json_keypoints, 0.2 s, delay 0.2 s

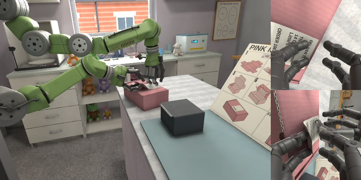R 575 150 964, 87 26 -42, 40 12 91, 18, tips 19 -20 146, 18 14 147, -18 13 146, -18 -16 146. L 666 193 945, 12 10 -99, 75 65 15, 25, tips 19 20 147, 18 -20 147, -18 -20 146, -18 21 147. Base. Camera 434 -600 1208, 15 92 -35, 98 -17 -5
{"right": {"points": [470.5, 118.5, 1014.4, 567.0, 147.9, 946.8, 582.1, 152.6, 980.9], "thumb": [18.5, -19.6, 146.2], "index": [18.4, 14.0, 146.5], "middle": [-18.4, 12.7, 146.5], "ring": [-18.4, -16.0, 146.1]}, "left": {"points": [652.1, 181.3, 1063.9, 683.2, 207.4, 948.8, 649.7, 178.4, 941.9], "thumb": [18.6, 20.5, 146.6], "index": [18.4, -20.3, 146.7], "middle": [-18.4, -19.6, 146.5], "ring": [-18.4, 20.9, 146.8]}, "base": [0.0, 0.0, 0.000]}

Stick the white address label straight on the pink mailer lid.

{"right": {"points": [468.5, 118.1, 1013.9, 564.9, 147.3, 946.0, 580.3, 152.1, 980.5], "thumb": [18.4, -19.9, 145.9], "index": [18.4, 13.8, 146.6], "middle": [-18.4, 12.5, 146.5], "ring": [-18.4, -16.5, 146.0]}, "left": {"points": [652.0, 181.1, 1052.9, 684.2, 209.0, 938.1, 647.8, 177.5, 930.6], "index": [18.4, -23.9, 149.0], "middle": [-18.4, -27.6, 148.5], "ring": [-18.4, 20.6, 146.4]}, "base": [0.0, -0.1, 0.000]}
